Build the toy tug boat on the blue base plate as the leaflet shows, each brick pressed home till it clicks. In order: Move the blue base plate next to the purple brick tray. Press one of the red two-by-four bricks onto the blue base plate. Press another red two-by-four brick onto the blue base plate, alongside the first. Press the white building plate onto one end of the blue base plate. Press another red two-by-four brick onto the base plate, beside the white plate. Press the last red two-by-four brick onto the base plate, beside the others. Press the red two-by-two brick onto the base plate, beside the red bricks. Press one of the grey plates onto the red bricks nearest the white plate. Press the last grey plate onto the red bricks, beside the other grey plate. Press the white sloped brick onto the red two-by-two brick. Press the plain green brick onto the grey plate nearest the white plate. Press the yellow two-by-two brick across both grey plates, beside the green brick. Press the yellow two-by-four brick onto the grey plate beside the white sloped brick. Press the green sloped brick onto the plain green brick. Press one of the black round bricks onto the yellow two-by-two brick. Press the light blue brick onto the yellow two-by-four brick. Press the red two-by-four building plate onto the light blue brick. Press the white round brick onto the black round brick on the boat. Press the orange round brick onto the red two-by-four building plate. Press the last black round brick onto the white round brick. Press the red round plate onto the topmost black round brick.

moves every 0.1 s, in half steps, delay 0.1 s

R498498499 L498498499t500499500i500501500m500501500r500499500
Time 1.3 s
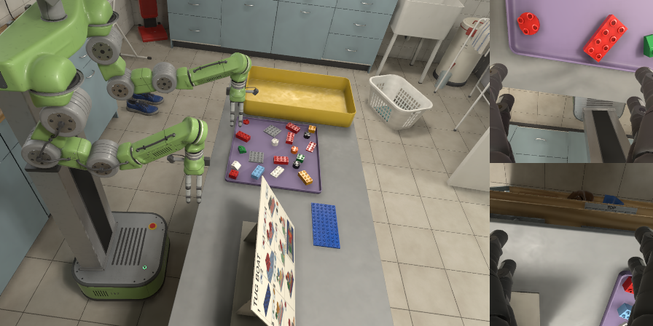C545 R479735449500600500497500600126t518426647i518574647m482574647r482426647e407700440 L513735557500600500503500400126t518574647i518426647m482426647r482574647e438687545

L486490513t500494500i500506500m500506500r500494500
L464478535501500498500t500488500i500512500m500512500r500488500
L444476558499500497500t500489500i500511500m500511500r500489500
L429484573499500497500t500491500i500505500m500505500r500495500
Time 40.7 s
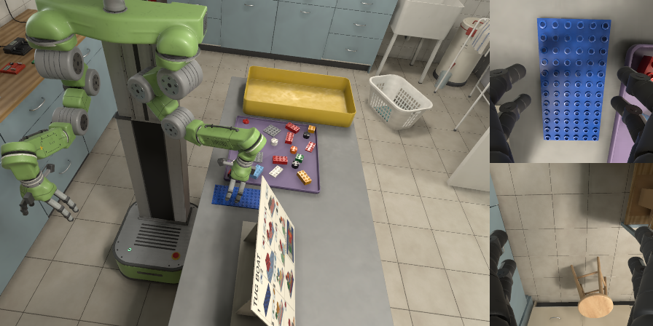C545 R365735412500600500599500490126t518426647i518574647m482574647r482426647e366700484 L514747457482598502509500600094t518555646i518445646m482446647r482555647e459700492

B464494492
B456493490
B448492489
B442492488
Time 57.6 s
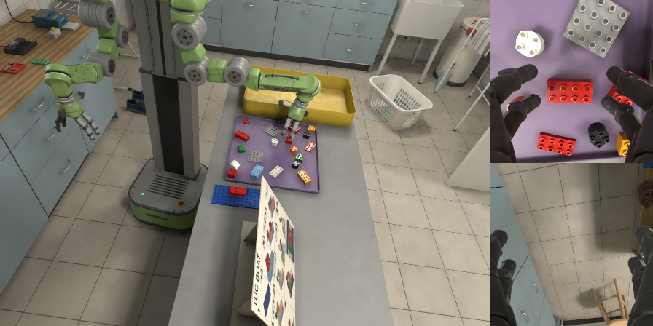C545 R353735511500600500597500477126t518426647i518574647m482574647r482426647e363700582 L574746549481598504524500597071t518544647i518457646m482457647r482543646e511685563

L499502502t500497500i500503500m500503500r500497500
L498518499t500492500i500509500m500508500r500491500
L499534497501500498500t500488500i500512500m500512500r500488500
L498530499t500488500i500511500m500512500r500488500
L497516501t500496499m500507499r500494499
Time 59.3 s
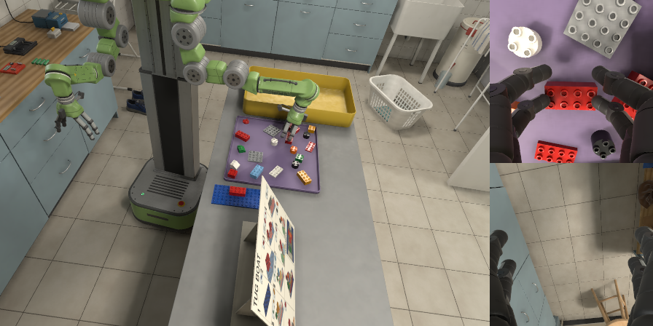C545 R353735511500600500597500477126t518426647i518574647m482574647r482426647e363700582 L575752548483598505524500597041t518528646i518472646m482468647r482532647e511688563

L485466482499510502500m500509499
L471460458500520500500r500491498
L453470437502530501500m500509498r500490498
L444484425502534501500m500510497
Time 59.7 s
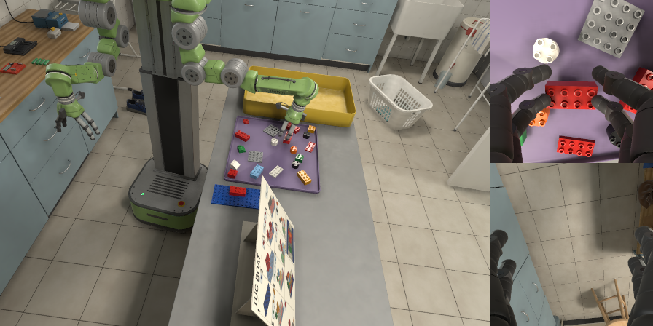C545 R353735511500600500597500477126t518426647i518574647m482574647r482426647e363700582 L570746542483598506535500594041t518528646i518472646m482469648r482532648e508685561

L446492421499536502500r500489497
L448494420499536502500m500511497
L448496420499536502500m500512497r500488497
L447496422499536502500r500488497
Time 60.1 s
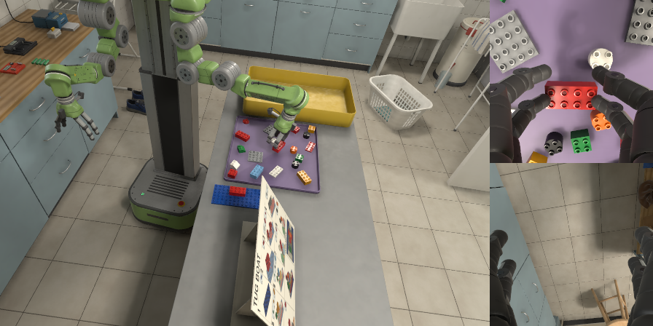C545 R353735511500600500597500477126t518426647i518574647m482574647r482426647e363700582 L559744524485598512559499581041t518528646i518472646m482468647r482532648e501685554

L447496422499536502500m500513496r500487496
L449494423499536502500r500486496
L449494423500536500500m500514496
L447496422500536500500m500515496r500485496
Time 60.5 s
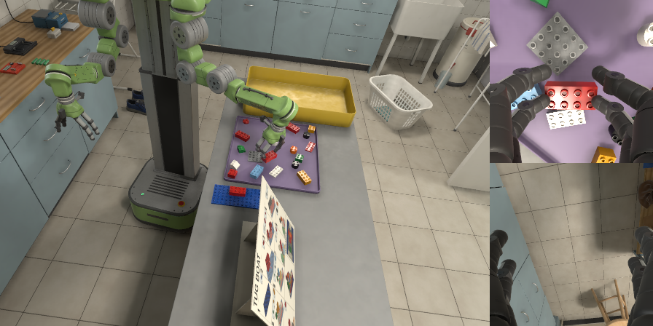C545 R353735511500600500597500477126t518426647i518574647m482574647r482426647e363700582 L548744507488598516579500561041t518528646i518472646m482468647r482532647e496685547

L448494420497536501500
L448496420497536501500m500516496r500484496
L451494420499536502500m500517496
L450494421499536502500m500518496r500483495
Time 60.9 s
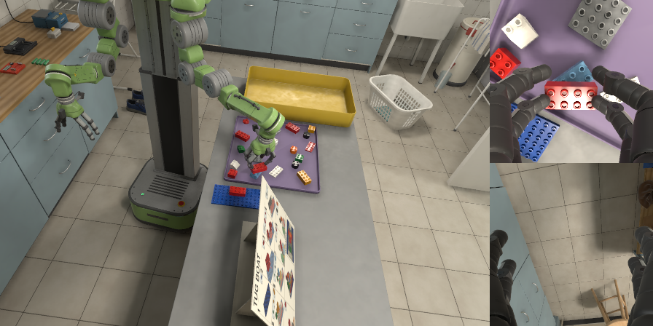C545 R353735511500600500597500477126t518426647i518574647m482574647r482426647e363700582 L536743489493598518593500537041t518528646i518472646m482468647r482532647e492685538

L448494420498536499500
L448494420498536499500m500519496r500482495
L449494419497534501500m500520495r500481495
L453500425497532501500
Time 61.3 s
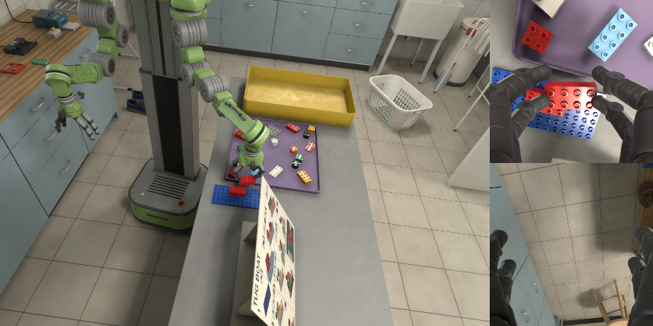C545 R353735511500600500597500477126t518426647i518574647m482574647r482426647e363700582 L526742471498598520599500511041t518528646i518472646m482468647r482531647e489683527

L458504435498530499500m500521494
L472508456498520499500r500480494
L485510478497510501500m500522494
L496508495m500523494r500479494
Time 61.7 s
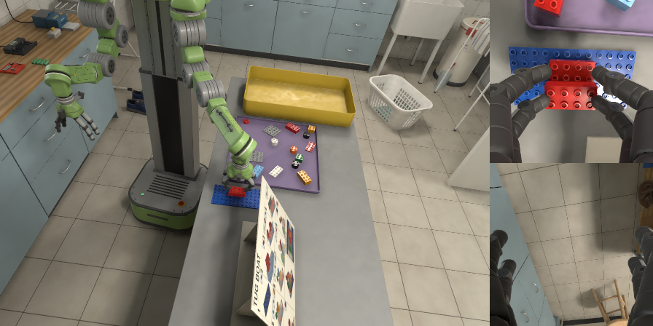C545 R353735511500600500597500477126t518426647i518574647m482574647r482426647e363700582 L518744458501598520600500492041t518528646i518472646m482468647r482531647e487682517

hold
L498498503498500499500m500524493r500478493
Lr500477493
Lm500525493
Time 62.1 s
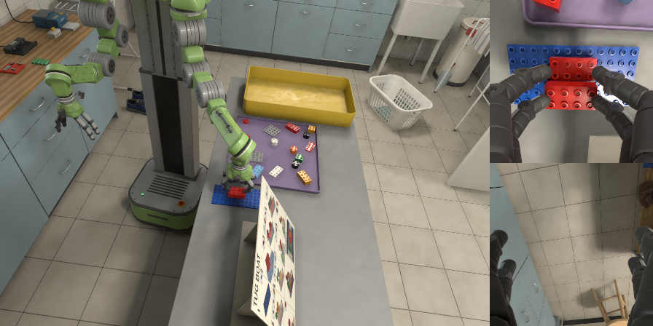C545 R353735511500600500597500477126t518426647i518574647m482574647r482426647e363700583 L518745458502598519600500491041t518528646i518472646m482468647r482531647e486683517

Lm500526492r500476493
L499500502
L503504499497498498500m500527492r500475492
L503508499495498497500
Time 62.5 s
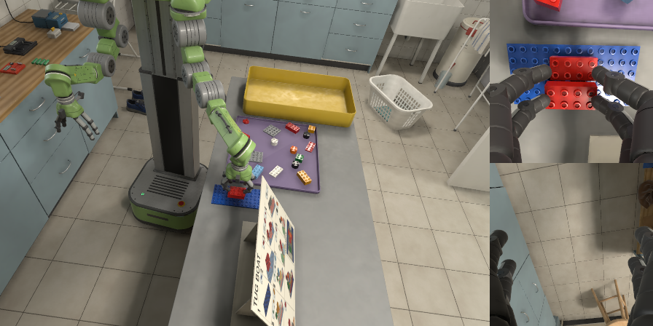C545 R353735511500600500597500477126t518426647i518574647m482574647r482426647e363700582 L518745457502598519600500491041t518528646i518472646m482468647r482531647e486683517

L499512502m500528491r500474492
L498512503m500529491
L500512504r500473491
L500512504m500530490
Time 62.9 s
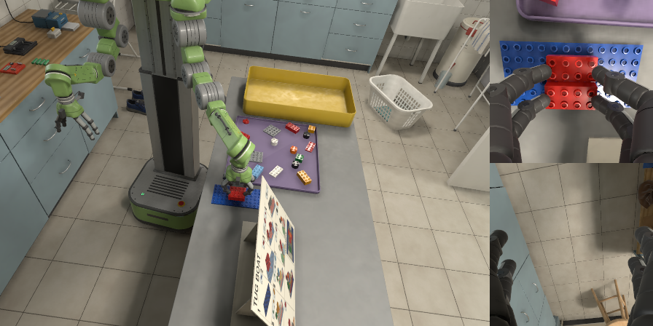C545 R353735511500600500597500477126t518426647i518574647m482574647r482426647e363700582 L518748457503598517600499492041t518528646i518472646m482468647r482531647e486685517

L500512504r500472491
L498508503m500531489
L498502503r500471490
Lm500532489
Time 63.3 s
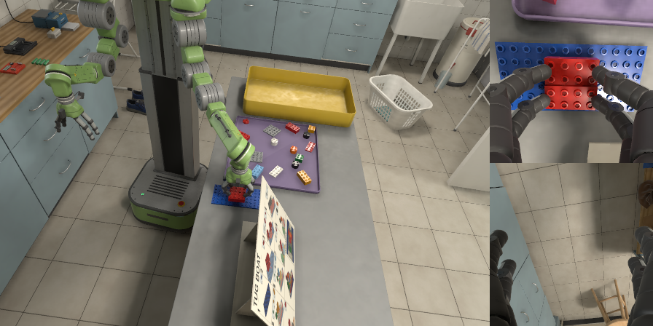C545 R353735511500600500597500477126t518426647i518574647m482574647r482426647e363700582 L518750457503599517600499492041t518528646i518472646m482468647r482532647e486687518

Lr500470490
Lm500533488
L498506503r500469489
L498516503m500534488
L498526503m500534487r500468488
L498532503m500535487
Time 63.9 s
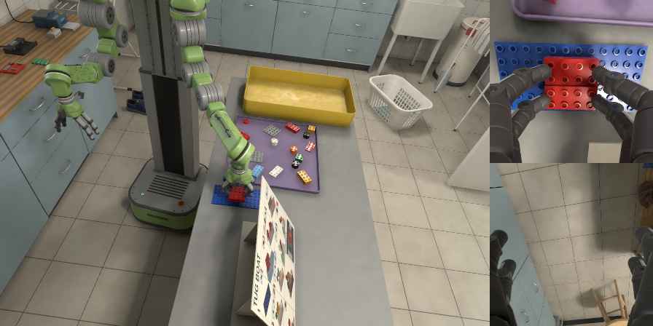C545 R352735511500600500597500477126t518426647i518574647m482574647r482426647e363700582 L518751457503599516600499492041t518528646i518472646m482468647r482532647e486687518

L500538504r500467488
L501540503m500535487r500466488
L501544503503498502500m500536488r500465488
L501544503506498506500m500537488r500464488
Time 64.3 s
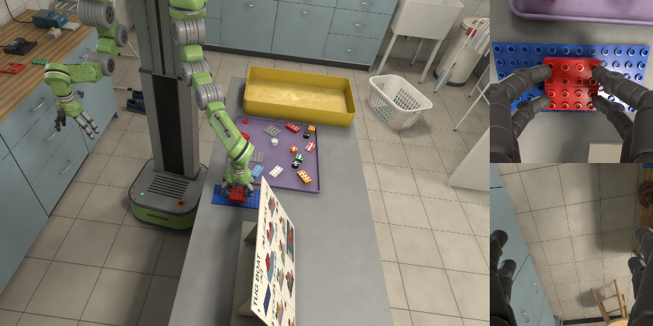C545 R352735512500600500597500477126t518426647i518574647m482574647r482426647e363700582 L518752457503599515600498492041t518528646i518471646m482468646r482532647e486688518

L499542502507500504500r500464488
L496542503506500497500m500538487
L496542503506498494500i500501500m500539487r500463487
L499542502507498499500m500538488r500462487
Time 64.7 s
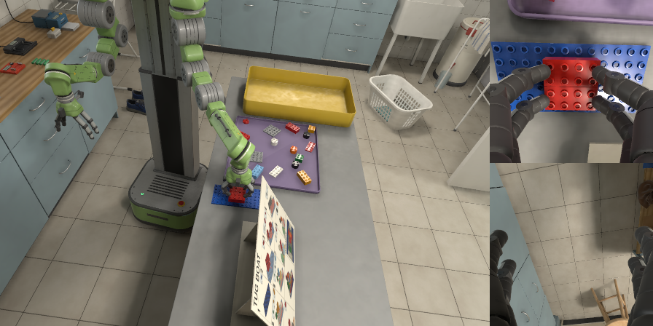C545 R352735512500600500597500477126t518426647i518574647m482574647r482426647e363700582 L518752457503599514600498492041t518528646i518471646m482468646r482532646e486688518

L501538503
L501526503508498502500m500537489r500460486
L499514502i500501500
L499504502m500537489
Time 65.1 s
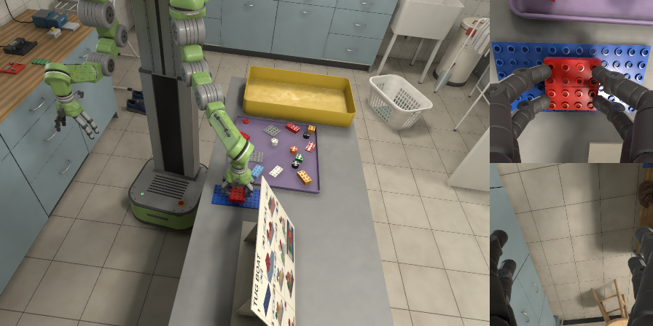C545 R352735512500600500597500477126t518426647i518574647m482574647r482426647e363700582 L518752457503599514600498492041t518528646i518471647m482469646r482533647e486688518

L499500502
L498500503i500499500
hold
Lm500538486r500461484
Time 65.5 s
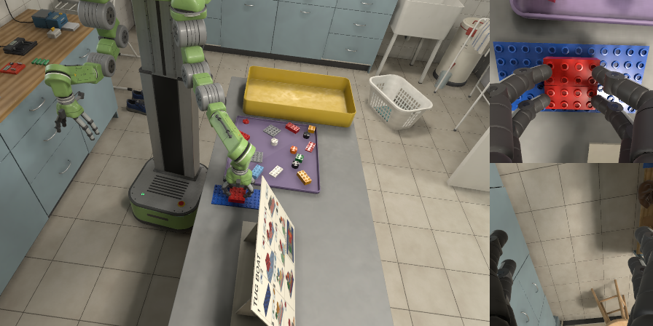C545 R353735511500600500597500477126t518426647i518574647m482574647r482426647e363700582 L519751457502599516600500492040t518528646i518472647m482468648r482531648e486687517

hold
Lt500506500i500495500m500533487r500465485
L498500503t500511500i500490500m500527490r500471488
L498498503t500515500i500485500m500520492r500478491
Lt500517500i500482500m500512495r500486494
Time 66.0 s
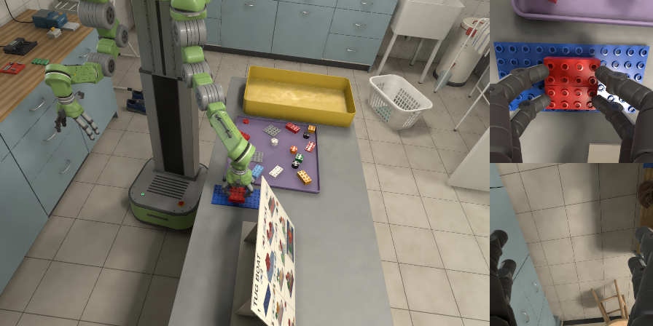C545 R353735511500600500597500477126t518426647i518574647m482574647r482426647e363700582 L518751457502599517600499492051t518534647i518467647m482468647r482532647e486687518

L498496503t500515500i500484500m500506498r500492497
L499494502m500503499r500496498
Lm500499500r500501500
Lm500495501r500505501
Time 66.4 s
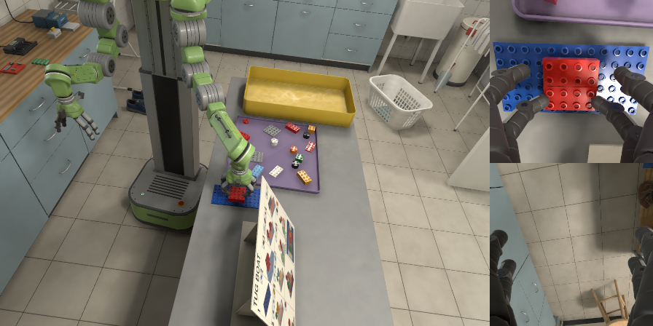C545 R353735511500600500597500477126t518426647i518574647m482574647r482426647e363700582 L518751457502598517600499492088t518552647i518448647m482467646r482531646e486687518

Lm500490501r500511501
Lm500484500r500518501
L498498503m500485500r500517500
Lm500489500r500512500
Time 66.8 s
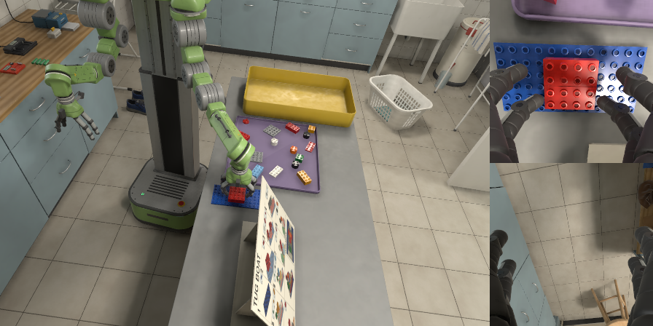C545 R353735511500600500597500477126t518426647i518574647m482574647r482426647e363700582 L518751457502598517600499492091t518553647i518447647m482458647r482541647e486686517

Lm500494500
hold
L500494504t500493500i500502500m500502500r500497500
L504478509500496500500t500487500i500508500m500508500r500491500
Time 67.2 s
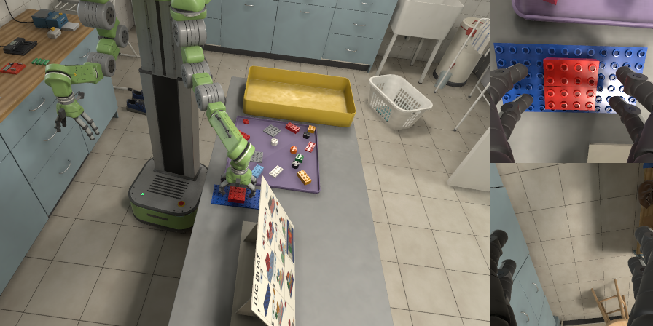C545 R353735511500600500597500477126t518426647i518574647m482574647r482426647e363700582 L518751457502598517600499492091t518554647i518447647m482447647r482553647e486687518

L512462516500490500500t500487500i500512500m500511500r500488500
L526464531500480500500i500512500m500511500r500488500e514494515
L538478547500470500500i500510500m500510500r500495500e519506522
L544492552502466501500t500498500i500505500m500505500r500495500
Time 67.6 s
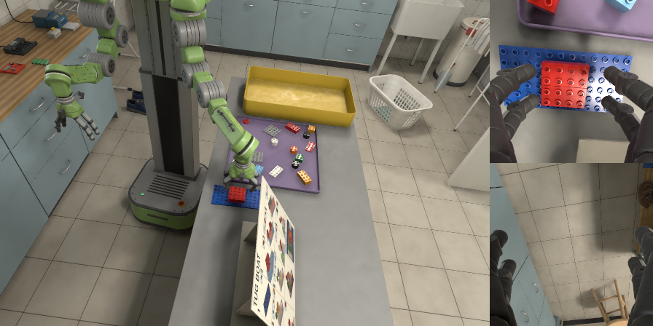C545 R353735511500600500597500477126t518426647i518574647m482574647r482426647e363700582 L522745461501599517600499500067t518540647i518457647m482457647r482542647e487685520

L547498552502464501500t500500499i500501500m500501500r500498500
L547502552502464501500t500494499i500508499m500508499r500490499
L545502551500464500500t500498500i500502500m500502500r500498500
L545502551500464500500t500494500i500508499m500509499r500492499
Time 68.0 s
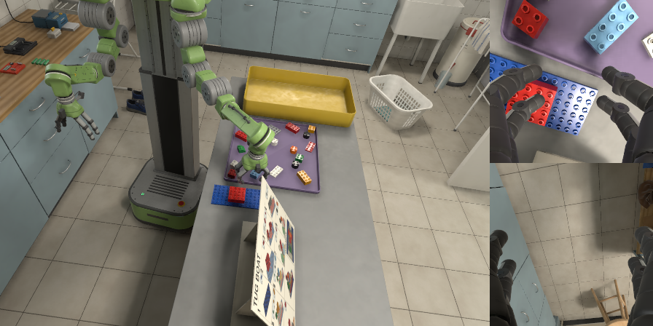C545 R353735511500600500597500477126t518426647i518574647m482574647r482426647e363700582 L532744472496598517596499527059t518538646i518463647m482463647r482536647e493685526

Re501498498 L547502552502466501500t500501501i500498500m500498500r500503500e527512522
L547502552502466501500
L547502552500464500500
L546500549500464500500t500501500
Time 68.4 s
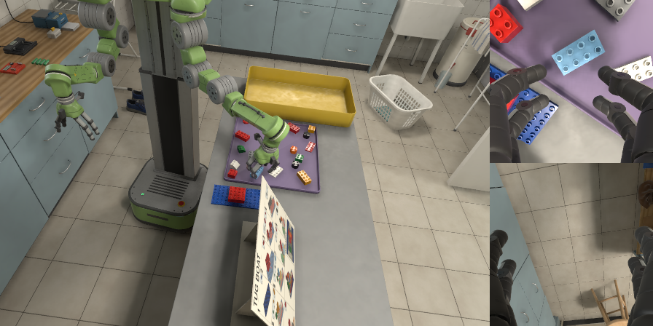C545 R353735511500600500597500477126t518426647i518574647m482574647r482426647e363700582 L542745482491598516586500552054t518535647i518466646m482466647r482534646e498686531

L546504549502466501500
L543506545500468500500
L536510541500472500500
L524512530500480500500
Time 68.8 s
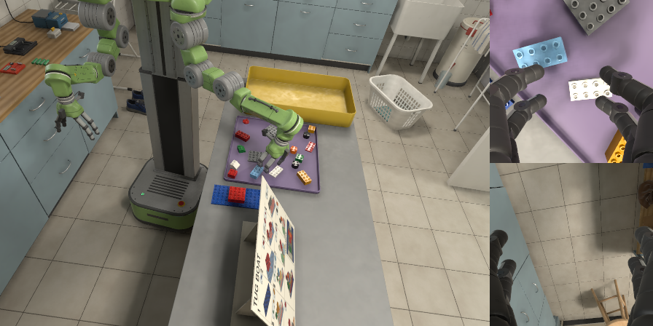C545 R353735511500600500597500477126t518426647i518574647m482574647r482426647e363700582 L552747492486598513569500572056t518536647i518464646m482464647r482536646e504685536

L513512517500490500500
L503508506
hold
L499498502
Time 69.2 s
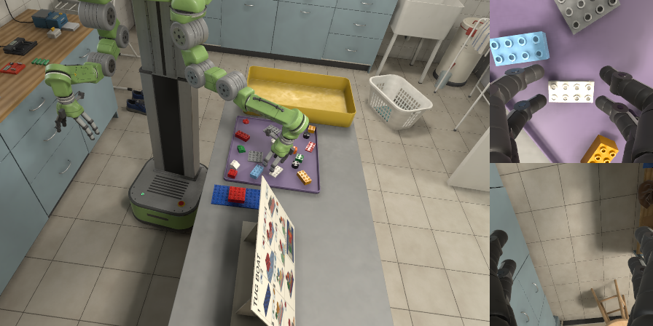C545 R353735511500600500597500477126t518426647i518574647m482574647r482426647e363700582 L556749496484598511562501579056t518536647i518464646m482464647r482536646e506686538

hold
L499500502
L498512503501498498500
L499524502
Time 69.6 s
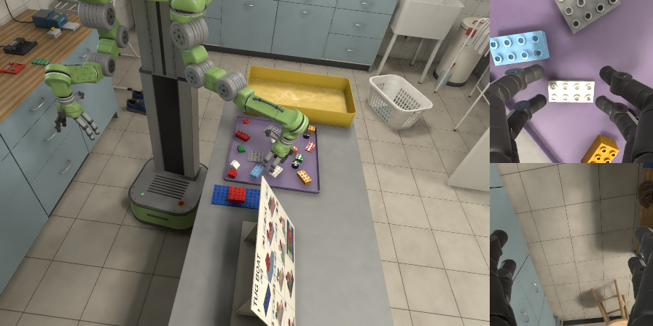C545 R353735511500600500597500477126t518426647i518574647m482574647r482426647e363700582 L556750496485598512562500579056t518536647i518464646m482464647r482536646e506686538

L499528502500498500500
L499520502
L499510502
hold
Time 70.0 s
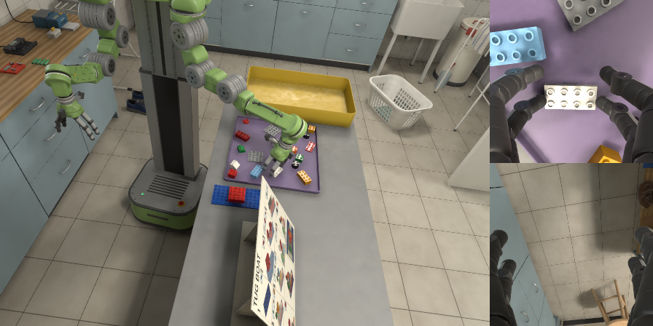C545 R353735511500600500597500477126t518426647i518574647m482574647r482426647e363700582 L556755496485598512561500579056t518536647i518464646m482464647r482536646e506689537

hold
Lt500497500i500503500r500497500
L498500503t500495500i500505500r500495500
Lt500495500
L499500502t500495500i500505500r500500501
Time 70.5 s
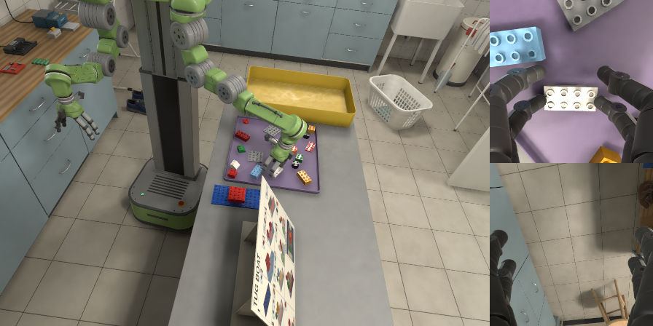C545 R353735511500600500597500477126t518426647i518574647m482574647r482426647e363700582 L556756496485598512561500579050t518533647i518467646m482464647r482534646e506689538

Lt500498500i500502500m500504500r500497500
Lt500495499i500507499m500510499r500491499
hold
Lt500494498i500508498m500512498r500488498
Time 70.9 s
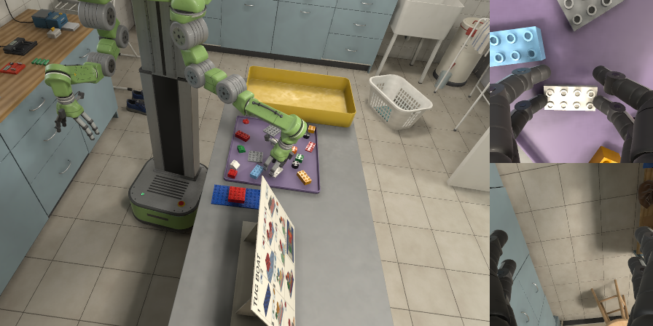C545 R353735511500600500597500477126t518426647i518574647m482574647r482426647e363700582 L557755496485598512561500579040t518528646i518472646m482466646r482532646e506689538

Lt500494499i500508499m500512498r500488498
Lt500503501i500496501m500505500r500497500
Lm500506500r500496500
hold
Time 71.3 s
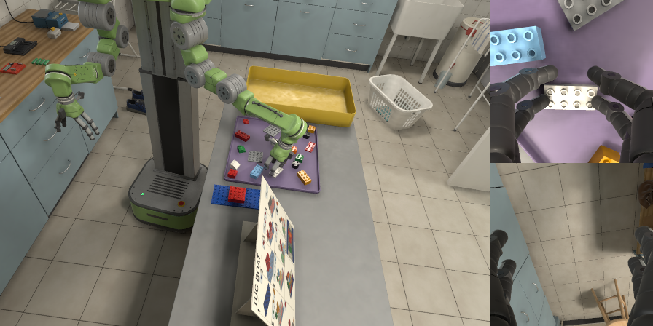C545 R353735511500600500597500477126t518426647i518574647m482574647r482426647e363700582 L557755496485598512561500579033t518525646i518476646m482468646r482531646e506689537

Li500497501m500507500r500495500
Lm500508500r500494500
L496500503r500493500
L491484500500498500500m500509499
L482466495500496500500m500509499r500492499
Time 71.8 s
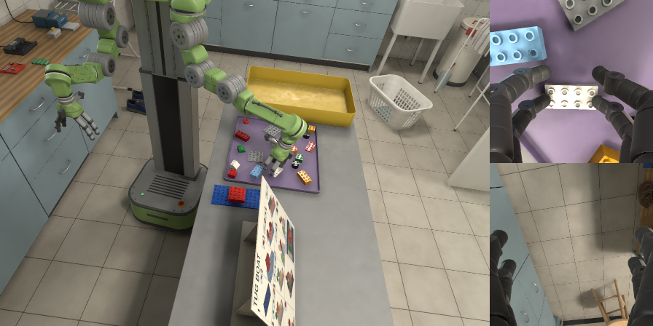C545 R353735511500600500597500477126t518426647i518574647m482574647r482426647e363700582 L556755496485598511561500579041t518528647i518471647m482469648r482532648e506689538

Re500498500 L459456479500490500500r500491498e477490496
L433462464502484501500m500509498r500490498e467494493
L419472457502480501500m500510498e462494490
L415482452499478502500m500510497r500489497e461496492
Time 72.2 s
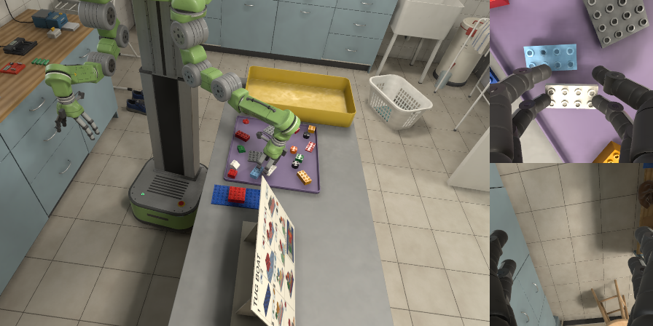C545 R353735511500600500597500477126t518426647i518574647m482574647r482426647e363699582 L546747490485598510553499585041t518529647i518471647m482469648r482532648e501687537

L415488452499476502500m500511497r500488497e462502490
Re500502500 L415488452501476503500e463498488
L415488452501478503500m500512497r500487497
L415486452499478502500m500513497
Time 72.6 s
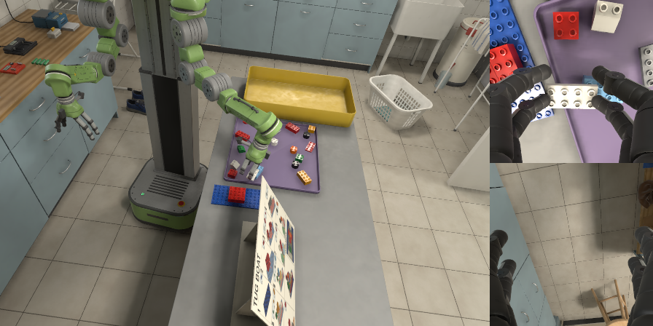C545 R353735511500600500597500477126t518426647i518574647m482574647r482426647e363699583 L527744479483598508538499593041t518529647i518471647m482468648r482532647e492687536

L414486454500478500500m500513496r500486496e467502486
L414486454502478501500m500514496e469506485
L415490452501478503500m500515496r500485496e470498483
L417494451499478502500r500485496e472492484
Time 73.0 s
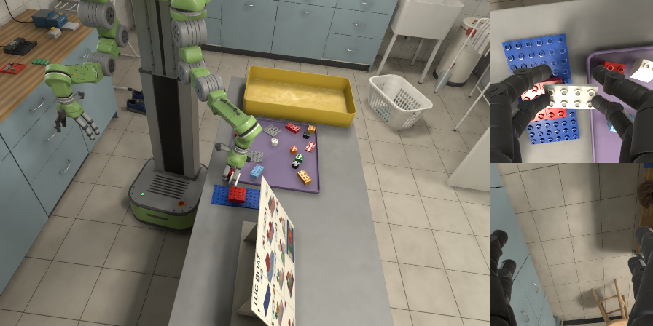C545 R353735511500600500597500477126t518426647i518574647m482574647r482426647e363700583 L509742468482598505522499598041t518529647i518471647m482468647r482532647e484687533

L429510460499480502500m500516496r500484496
L443526470499486502500m500517495r500484495
L469530485499492502500r500483495
L489522496m500518495
